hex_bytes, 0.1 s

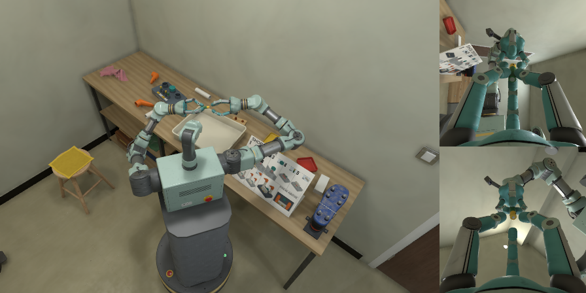R 17 1001 1170, -99 15 0, -3 -18 -98, 26, tips 0 -21 147, 18 10 147, -19 11 146. L -52 1012 1171, 98 -17 -5, -9 -75 66, 8, tips 0 11 145, 11 -6 146, -10 -6 146. Base. Camera 1429, 4 75 66, 100 -5 0

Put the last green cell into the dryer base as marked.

800800800800800800D07800800800800800800800800800800800800800800800EC0800800800800800800800800800800800800
